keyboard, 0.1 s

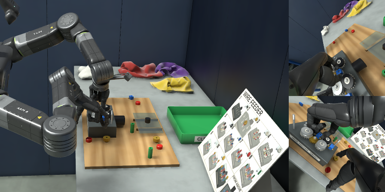R -157 679 1342, 0 100 0, 96 0 29, 96, tips 15 -12 123, 23 102 126, 6 106 125, -10 40 66, -22 39 60. L -121 666 1483, 0 100 0, 15 0 -99, 8, tips 14 -30 124, 16 -62 125, 7 -44 70, -10 -41 63, -21 -39 58. Base. Camera 762, 3 38 93, 100 -8 0

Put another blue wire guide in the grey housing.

L> z8 thumb 0 2 1 index -1 -2 0
